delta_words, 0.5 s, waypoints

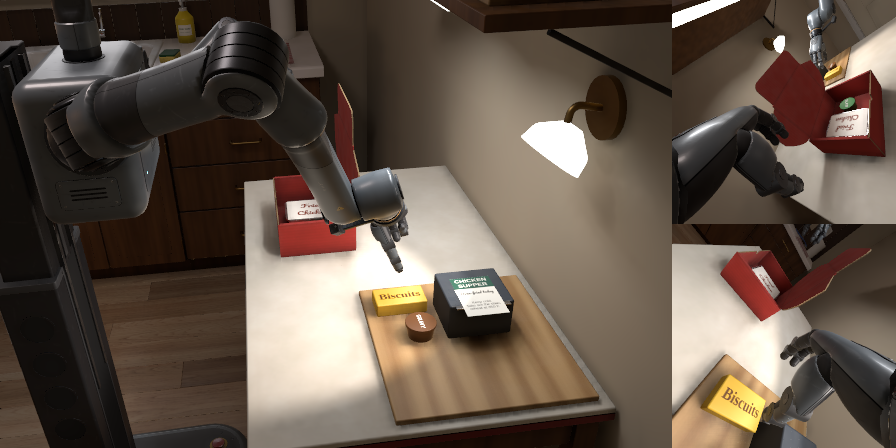R 94 641 1029, 31 95 8, -7 -6 100, 75, tips 17 1 124, 28 93 125, 6 93 125, -13 40 66. L -151 536 1593, 32 94 -9, -73 31 61, 62, tips 17 -8 124, 27 -86 125, 6 -86 125, -13 -40 67. Base. Camera 770, -1 49 87, 100 3 0

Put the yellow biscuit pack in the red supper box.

R right 23 down 3 near 23 tipnear 1 ccw 7t500500500i500500500m500500500r500500500 L up 1 near 2 open 1t500500500i500500500m500500500r500500500 B500500500
